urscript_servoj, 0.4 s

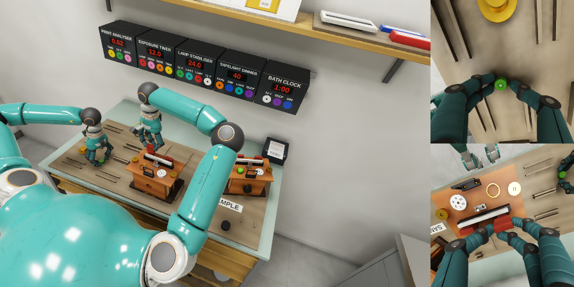R joints 146 42 -86 92 122 -87 7, 438 35 198, 0 3 -100, 29 96 3, 13, tips 0 -20 145, 12 23 147, -12 -3 143. L joints 96 91 -65 126 -81 86 44, 408 280 26, -4 1 -100, 96 -26 -4, 26, tips 0 22 145, 12 -21 146, -12 -22 146. Torso joints 380. Base. Camera -101 -327 823, 72 15 -68, 32 -94 13
servoj([2.5444, 0.7354, -1.5055, 1.6091, 2.1209, -1.5255, 0.1169]) # right
rq_move(229) # right
set_thumb([0.000, -0.020, 0.145]) # right
set_index([0.012, 0.023, 0.147]) # right
set_middle([-0.012, -0.003, 0.143]) # right
servoj([1.6768, 1.5870, -1.1400, 2.2017, -1.4164, 1.5029, 0.7641]) # left
rq_move(202) # left
set_thumb([0.000, 0.022, 0.145]) # left
set_index([0.012, -0.021, 0.146]) # left
set_middle([-0.012, -0.022, 0.146]) # left
set_torso([0.380])
set_base([0.000, 0.000, 0.0000])

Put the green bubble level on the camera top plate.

servoj([2.5109, 0.7351, -1.5418, 1.6618, 2.0855, -1.4573, 0.1373]) # right
rq_move(255) # right
set_thumb([0.000, -0.013, 0.142]) # right
set_index([0.012, 0.012, 0.144]) # right
servoj([1.6772, 1.5878, -1.1393, 2.2024, -1.4157, 1.5034, 0.7641]) # left
rq_move(196) # left
set_thumb([0.000, 0.024, 0.146]) # left
set_index([0.012, -0.022, 0.146]) # left
